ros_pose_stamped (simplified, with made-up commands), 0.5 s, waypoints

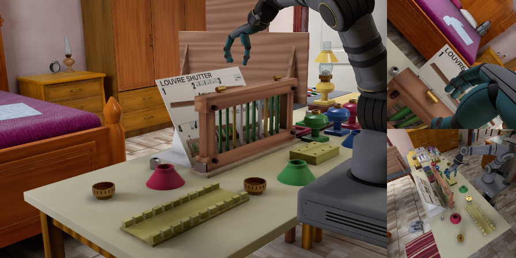R 501 -47 346, 11 0 -99, 99 -4 11, 40, tips 12 13 104, 20 66 105, 5 65 106. Base. Camera -262 1007 479, 64 -72 -25, -75 -66 -3
pose: {position: {x: 0.5015, y: -0.0469, z: 0.3455}, orientation: {x: 0.721, y: 0.691, z: 0.038, w: 0.038}}
gripper: {position: 0.0402}
thumb: {thumb_x: 0.0123, thumb_y: 0.0127, thumb_z: 0.1044}
index: {index_x: 0.0199, index_y: 0.0656, index_z: 0.1053}
middle: {middle_x: 0.0053, middle_y: 0.0653, middle_z: 0.1055}
base: {forward: 0.0000, left: 0.0000, turn_left: 0.000}

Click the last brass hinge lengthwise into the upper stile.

finished: true
